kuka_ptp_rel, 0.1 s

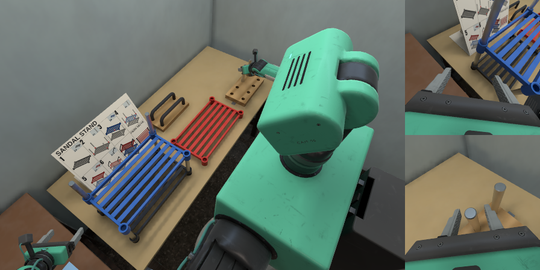R joints -2 58 -2 64 -144 24 32, 543 -829 124, 65 -45 -61, -57 -82 0, 50. L joints 9 65 -19 98 -78 48 -52, 573 405 233, 46 -60 -65, -78 -62 1, 90. Torso joints 720. Base. Camera 83 291 1074, 33 -47 -82, -82 -57 0

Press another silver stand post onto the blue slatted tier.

; hold
